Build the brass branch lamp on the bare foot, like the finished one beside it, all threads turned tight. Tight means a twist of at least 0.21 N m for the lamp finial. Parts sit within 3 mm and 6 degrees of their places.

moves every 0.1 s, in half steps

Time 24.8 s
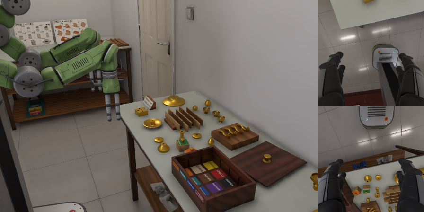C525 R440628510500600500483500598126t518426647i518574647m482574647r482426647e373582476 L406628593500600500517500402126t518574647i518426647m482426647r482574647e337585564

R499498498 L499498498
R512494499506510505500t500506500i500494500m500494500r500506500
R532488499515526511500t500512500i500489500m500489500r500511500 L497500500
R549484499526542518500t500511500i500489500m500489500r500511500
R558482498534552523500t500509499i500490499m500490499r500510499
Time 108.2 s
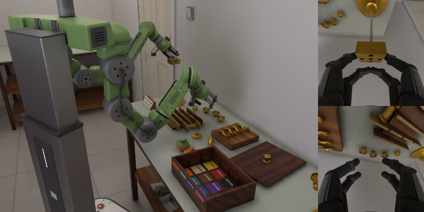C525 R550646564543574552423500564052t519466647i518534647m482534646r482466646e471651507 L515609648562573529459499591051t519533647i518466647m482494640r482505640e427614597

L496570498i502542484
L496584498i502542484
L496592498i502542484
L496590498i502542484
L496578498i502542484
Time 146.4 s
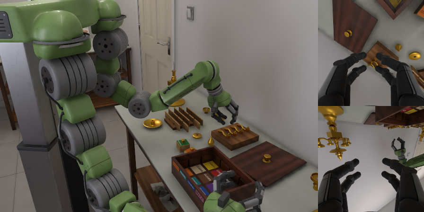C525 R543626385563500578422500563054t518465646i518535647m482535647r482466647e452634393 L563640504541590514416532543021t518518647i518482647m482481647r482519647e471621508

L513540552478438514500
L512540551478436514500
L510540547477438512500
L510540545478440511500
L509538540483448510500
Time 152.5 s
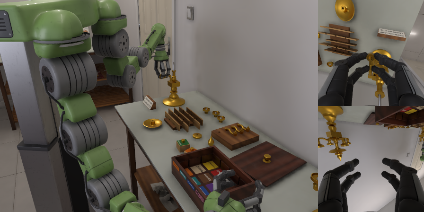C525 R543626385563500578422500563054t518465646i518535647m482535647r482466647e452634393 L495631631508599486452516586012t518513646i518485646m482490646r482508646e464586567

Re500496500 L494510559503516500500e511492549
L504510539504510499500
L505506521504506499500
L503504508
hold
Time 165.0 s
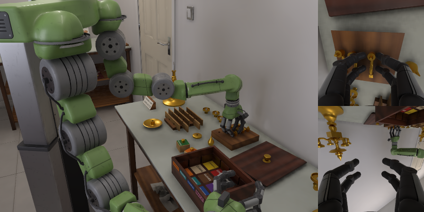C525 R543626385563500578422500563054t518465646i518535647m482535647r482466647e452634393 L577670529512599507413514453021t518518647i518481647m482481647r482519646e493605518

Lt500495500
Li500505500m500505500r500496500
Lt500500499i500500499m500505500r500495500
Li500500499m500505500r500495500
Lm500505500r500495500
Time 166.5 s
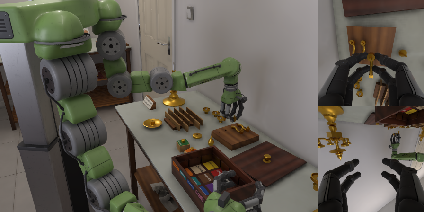C525 R544626385563500578422500563054t518465646i518535647m482535647r482466647e452634393 L574650535512599507413514453012t518514646i518486646m482491646r482510646e491598520

L442448594500502500500
L439460604r500475487
L438468605
L439470604501502502500
L439472604
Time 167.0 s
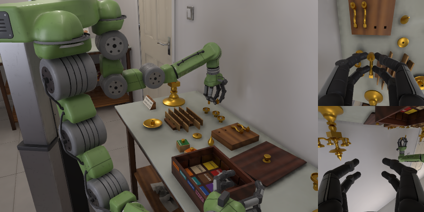C525 R543626385563500578422500563054t518465646i518535647m482535647r482466647e452634393 L559640562513599507412515455012t518514646i518486646m482491646r482510646e482596528

Re502498499 L438474602501502502500e483498537
L436474603e487498539
L439474604500502500500
L439474604
L438474602501502502500
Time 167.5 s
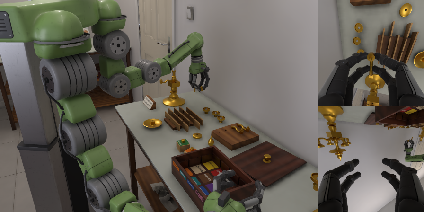C525 R543626385563500578422500563054t518465646i518535647m482535647r482466647e452634393 L542634591513599506411514456012t518514646i518486646m482491646r482510646e477595539

L436476603
L438482602
L439486604
L441492600502502499500
L447498588
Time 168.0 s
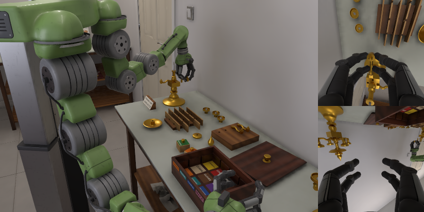C525 R543626385563500578422500563054t518465646i518535647m482535647r482466647e452634393 L527631618513599505411514458012t518514646i518486646m482491646r482510646e475590554

L457504573
L468508555
L478510538
L487508519501500502500
L493502507
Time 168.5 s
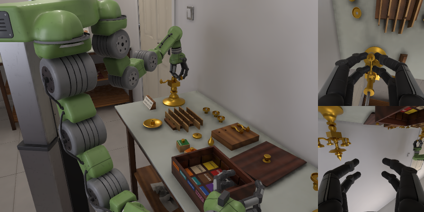C525 R543626385563500578422500563054t518465646i518535647m482535647r482466647e452634393 L521633630512599505410513458012t518514646i518486646m482491646r482510646e474589563

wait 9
L498496497
hold
hold
hold
L498498501500502500500
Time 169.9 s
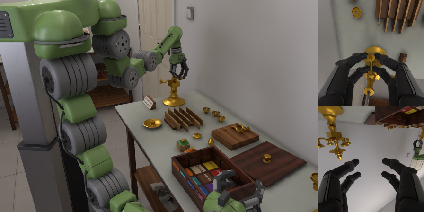C525 R543626385563500578422500563054t518465646i518535647m482535647r482466647e452634393 L521633630512599506410514458012t518514646i518486646m482491646r482510646e473589563

L498500504497502502500
L496502505496502505500
L496500505498502504500
L497502502
L497502500
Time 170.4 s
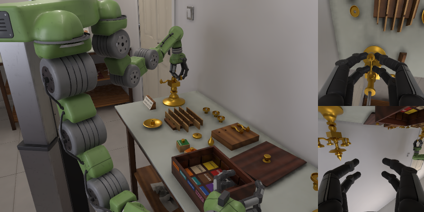C525 R544626385563500578422500563054t518465646i518535647m482535647r482466647e452634393 L520634632510599503409510459012t518514646i518486646m482491646r482510646e475588565

L498504497
L498506497
L499508498
L497508500
Re502498499 L497504500e501510502
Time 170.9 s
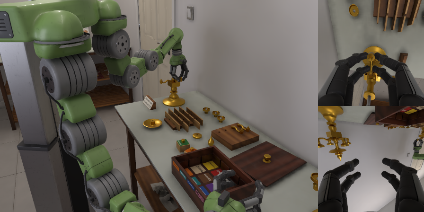C525 R543626385563500578422500563054t518465646i518535647m482535647r482466647e452634393 L520637631510599504409510459012t518514646i518486646m482491646r482510646e475589565

hold
hold
hold
L498504497
L498512497
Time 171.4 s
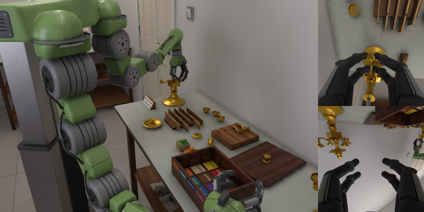C525 R543626385563500578422500563054t518465646i518535647m482535647r482466647e452634393 L520638631510599504409510459012t518514646i518486646m482491646r482510646e475590565

L499516498
L499516498
L499514498
L495510496500504500500
L484504492500524500500
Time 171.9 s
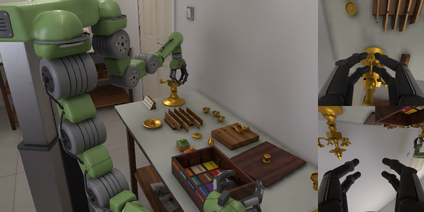C525 R543626385563500578422500563054t518465646i518535647m482535647r482466647e452634393 L520642631510599503408510462012t518514646i518486646m482491646r482510646e474593564

L473498490499546498500
L466498490499558498500
L463498493500560500500
L463498497500558500500
L464500501500558500500
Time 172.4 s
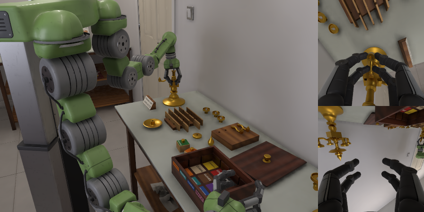C525 R543626385563500578422500563054t518465646i518535647m482535647r482466647e452634393 L511642630511599498402511514012t518514646i518486646m482491646r482510646e470595564

L464500504501558502500t500483492i500524489m500522489
L466498507501558502500
L467498512500558500500
L469498515500558500500
Re500498500 L471498518500558500500e498504524
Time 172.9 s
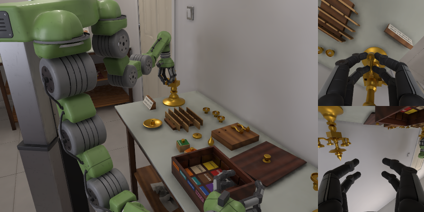C525 R543626385563500578422500563054t518465646i518535647m482535647r482466647e452634393 L502642633508599493423511563012t518514646i518486646m482491646r482510646e468595568

L474498522500558500500
L476498522500556500500
L481498521500550500500
L487498517503538500500
L493498510503524500500
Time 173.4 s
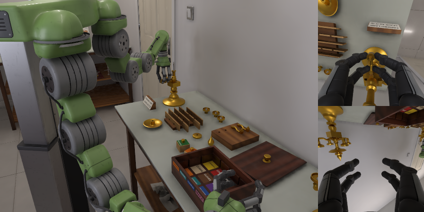C525 R543626385563500578422500563054t518465646i518535647m482535647r482466647e452634393 L498642639504599490457510590012t519514646i518486646m482491646r482510646e468594575

L495500504502512499500
hold
L499498498500500500500
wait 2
Lt500487494i500519492m500517492r500481490
Lt500496499i500507498m500506498r500493498
L499496498t500501500i500499500m500499500r500501500
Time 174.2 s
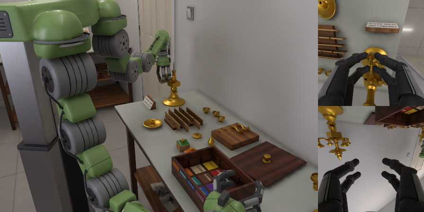C525 R543626385563500578422500563054t518465646i518535647m482535647r482466647e452634393 L497642639503599490459511591013t519514646i518485646m482491646r482511646e468594575

L499494498t500501500i500499500m500499500r500501500
L499482498t500502500i500499500m500498500r500501500
Re500502500 L500468497t500502500i500498500m500498500r500501500e502472499
Re500504500 L513448481500494500500t500506500i500495500m500493500r500507500e504450485
Re500504500 L531442458500488500500t500507500i500493500m500488500r500510500e509442469
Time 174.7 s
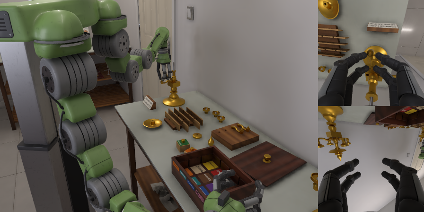C525 R543626385563500578422501563054t518465646i518535647m482535647r482466647e452634393 L499635638504599490458511590021t519519646i518482647m482487646r482515647e468588574

L554462431500478500500t500504500i500495500
L570490412499470498500t500502500r500505500
L577508405499464498500
L577514405499460498500
L577518405499458498500m500499500
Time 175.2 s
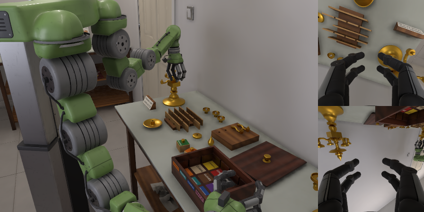C525 R544626385563500578422500563054t518465646i518535647m482535647r482466647e452634393 L517632616507599493434510575030t519523646i518477647m482477646r482523647e472587557

L578520404499458498500e514520441
Re500496500 L578520404498456497500e514522445
L577518405498454497500e515520449
L577518405499454498500e519522454
Re500500500 L577522405499454498500e521522458
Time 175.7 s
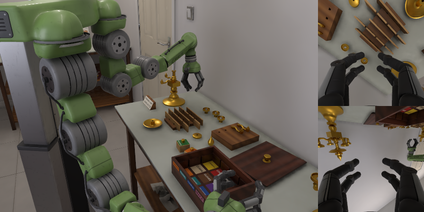C525 R543626385563500578422500563054t518465646i518535647m482535647r482466647e452635393 L538638590510599496410511542030t519523646i518477647m482476646r482523647e476592542

L578518406498454497500
L576518408498452497500
L575522406499454498500
L577520405500456497500
L578520406500456497500
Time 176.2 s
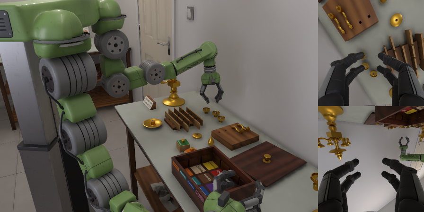C525 R543626385563500578422500563054t518465646i518535647m482535647r482466647e452634393 L560643564512599501401512500030t519523646i518477647m482476646r482523647e483594532

L576524408498456497500
L575528409498460497500
L573532413500464497500
Re500500497 L562536425500468497500e550516471
L550536439500474497500e542518477
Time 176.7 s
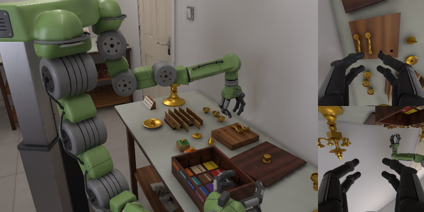C525 R544626385563500578422500563054t518465646i518535647m482535647r482466647e452634393 L579652540512599506407513465030t519523646i518477647m482476646r482523647e496593523

Re502502499 L535534457499482498500e533512484
L523528471499488498500e522504489
L511520485499492498500
L504510495
hold
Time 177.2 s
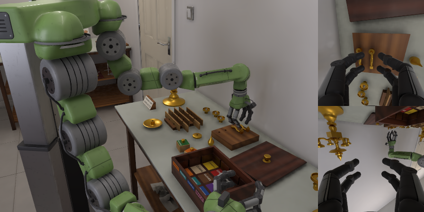C525 R543626385563500578422500563054t518465646i518535647m482535647r482466647e452634393 L585659533511599507412513455030t519523646i518477647m482476646r482523647e501595520

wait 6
L497500502
hold
hold
L498498501
hold
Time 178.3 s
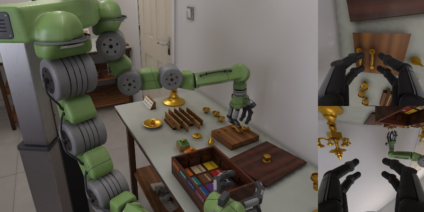C525 R543626385563500578422500563054t518465646i518535647m482535647r482466647e452634393 L586659533512599507412513455030t519523646i518477647m482476646r482523647e501595520

L498502501t500498500i500503500m500502500r500497500
L500516503t500496500i500505500m500505500r500495500
L502532506t500496500r500496500
L501540504i500505499m500504499r500495499
L498538504t500492498i500513496m500512496r500487496
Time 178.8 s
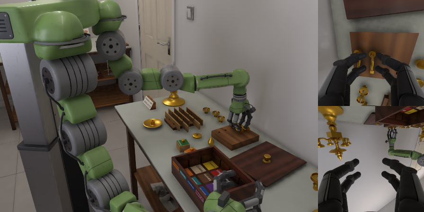C525 R543626385563500578422500563054t518465646i518535647m482535647r482466647e452634393 L586666534511599507412513455020t519519646i518483646m482482646r482517646e502597521

L498528501t500498499i500503499m500503499r500497499
L497516500t500501500i500496501m500498501r500504501
L497510500t500502501i500494502
Li500495501
L498500501i500496501m500498501
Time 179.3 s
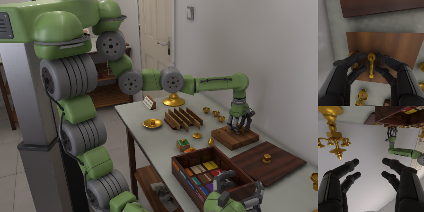C525 R543626385563500578422500563054t518465646i518535647m482535647r482466647e452634393 L586670534512599507412513455022t519519647i518481646m482482646r482518646e502599521

hold
hold
Lt500497500i500502500m500502500r500498500
Lt500495500i500505500m500505500r500496500
Lt500495500i500506500m500505500r500496500
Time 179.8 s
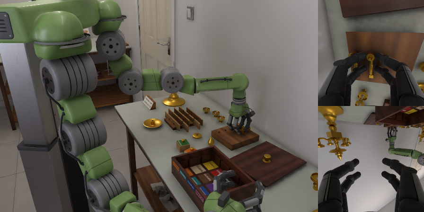C525 R543626385563500578422500563054t518465646i518535647m482535647r482466647e452634393 L586670534512599507412513455017t519515647i518483647m482484647r482516646e502599521

Lt500495500i500506500m500505500r500495500
Lt500501500i500501500m500505500r500495500
Lt500501500m500505500r500495500
Lm500505500r500495500
Lm500503500r500501500
Lt500492497i500512496m500509496r500490496
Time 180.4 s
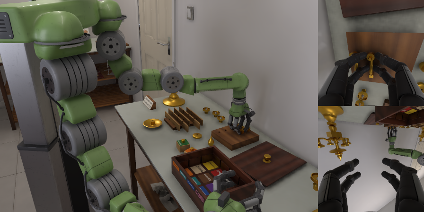C525 R543626385563500578422500563054t518465646i518535647m482535647r482466647e452634393 L586670534512599507412513455015t519515647i518484647m482490647r482512647e502599521

Lt500485494i500522491m500519490r500480490
L498496501t500481491i500527486m500525485r500473485
L497482500r500474486
L498462501i500526487m500524487
L497430502m500523487
L491406509
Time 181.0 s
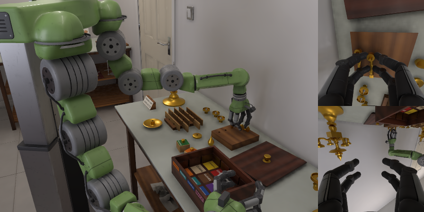C525 R544626385563500578422500563054t518465646i518535647m482535647r482466647e452634393 L586662534512599506412514455012t519514646i518486646m482492646r482511646e502596521

L471410538500498500500
L450428571500498500500
L438450592500498500500
L434460600
L431468599
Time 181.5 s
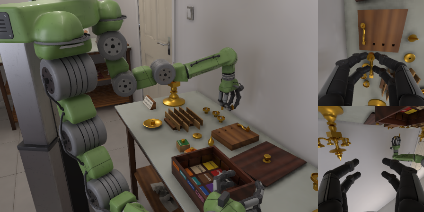C525 R543626385563500578422500563054t518465646i518535647m482535647r482466647e452634393 L574644552513599507413515454011t519514646i518486646m482492646r482510646e492592527

L431470599501498502500
Re502498499 L431472599501496502500e471502536
L431472599
L431474599500498500500
L431474599500498500500
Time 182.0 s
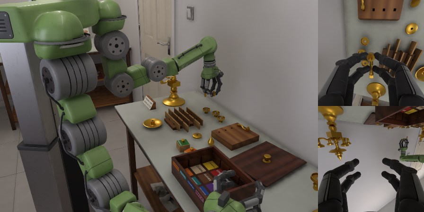C525 R543626385563500578422500563054t518465646i518535647m482535647r482466647e452634393 L556637579513599507413514452011t519514646i518486646m482492646r482510646e483591537

L431474599501496502500
L431474599
L431478599
L433480598500498500500
L433486598
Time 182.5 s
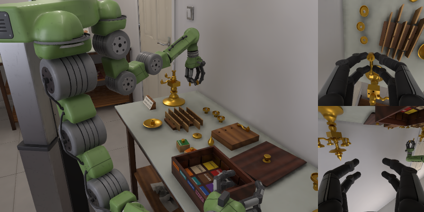C525 R543626385563500578422500563054t518465646i518535647m482535647r482466647e452634393 L539631607512599507414514450011t519514646i518486646m482492646r482510646e478587549

L433492595501498502500
L441498585503498500500
L450504571
L463508551
L474508536
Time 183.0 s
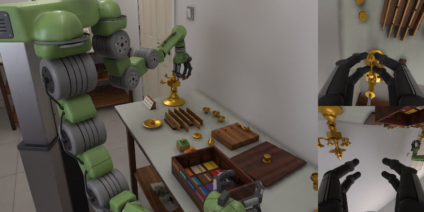C525 R543626385563500578422500563054t518465646i518535647m482535647r482466647e452634393 L525632628512599507415514449011t519514646i518486646m482492646r482510646e475585561

L484506519
L491502509500498500500
hold
hold
L498498497503500500500
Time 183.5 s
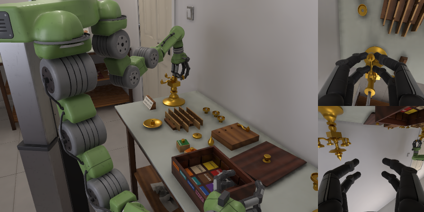C525 R543626385563500578422500563054t518465646i518535647m482535647r482466647e452634393 L523633631512599507415514449011t519514646i518486646m482492646r482510646e475585563

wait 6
L498496497
hold
hold
L498498497
hold
hold
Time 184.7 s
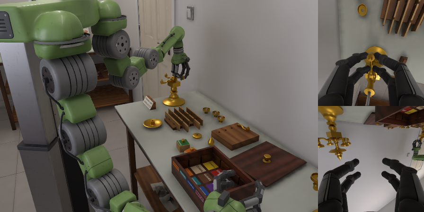C525 R543626385563500578422500563054t518465646i518535647m482535647r482466647e452634393 L523633631512599508415514449011t519514646i518486646m482492646r482510646e475586562

L497498502497502500500
L495500504494504502500
L494500505495504504500
L494502505497504502500
L495502504
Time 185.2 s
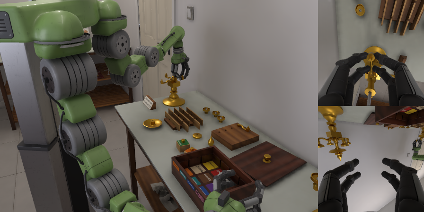C525 R543626385563500578422500563054t518465646i518535647m482535647r482466647e452634393 L522634632510599504414511451011t519514646i518486646m482492646r482510646e475584565

L497502500498502501500
L498504497
L498508497
L499510498i500525488r500474485
L499508498
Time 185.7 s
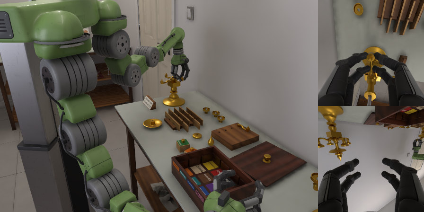C525 R543626385563500578422500563054t518465646i518535647m482535647r482466647e452634393 L522636632509600503413510452011t519514646i518486646m482492646r482510646e476585565

hold
hold
hold
L496506498
L497514500
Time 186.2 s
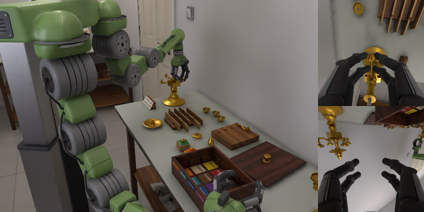C525 R543626385563500578422500563054t518465646i518535647m482535647r482466647e452634393 L522638632509600503413510452011t519514646i518486646m482492646r482510646e476586565

L499518498
L499516498
L498514497
L498512497
Re500498500 L499506498e500514500
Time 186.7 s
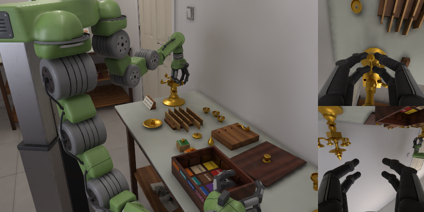C525 R543626385563500578422500563054t518465646i518535647m482535647r482466647e452634393 L522642632509600503413510452012t519513646i518486646m482492646r482510646e475588565

Le500510500
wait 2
Lt500486494i500519492m500518492r500480491
Lt500495499i500507498m500506498r500493498
L499498498t500501500i500499500m500499500r500501500
L499496498t500501500
L497486500t500502499i500499499m500499499r500501499
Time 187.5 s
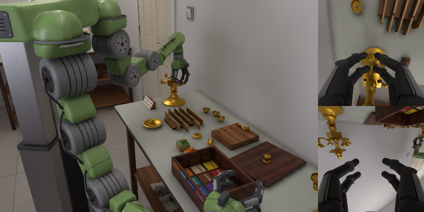C525 R543626385563500578422500563054t518465646i518535647m482535647r482466647e452634393 L522642632509600503413510451016t519515647i518484647m482490646r482512646e476589565

L499472496t500502499i500498499m500498499r500502499
L510450483t500505500i500495500m500493500r500507500
L524438465t500507500i500493500m500488501r500510501
L546458437502500499500m500489501
L562490415t500503500i500497500r500505500
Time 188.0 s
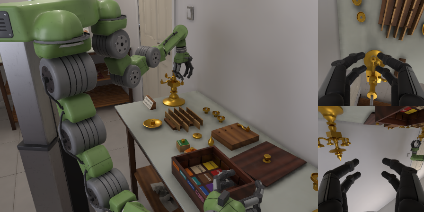C525 R543626385563500578422501563054t518465646i518535647m482535647r482466647e452634393 L528632625510599504413511452029t519523646i518478646m482480646r482521646e477584561

L572508405r500503500
L574514404
L571518404499502498500
L569520405500502497500
L571520407
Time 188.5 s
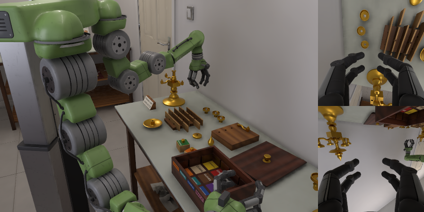C525 R544626385563500578422500563054t518465646i518535647m482535647r482466647e452634393 L547636599510599505413511452031t519523646i518477646m482477647r482523646e483588547

L571520407
L571520407500502500500
Re502498499 L571522407502502499500e533514464
L572522405
L571520407500502497500
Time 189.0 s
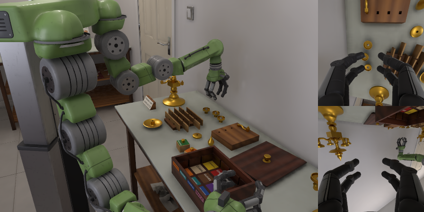C525 R544626385563500578422500563054t518465646i518535647m482535647r482466647e452634393 L567642573510599506413512453031t519523646i518477646m482477647r482523646e491590537

L571522407
L569526408
Re502498499 L569530411500500497500e548512468
Re500498500 L565534416e548516468
L555538426500502497500
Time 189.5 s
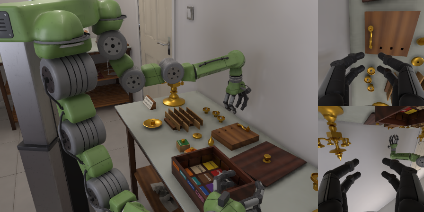C525 R543626385563500578422500563054t518465646i518535647m482535647r482466647e452634393 L586650549511599506412513454031t519523646i518477646m482477647r482523646e504591527

L545538440
L531532458
L518526474
L508518487
L502508496
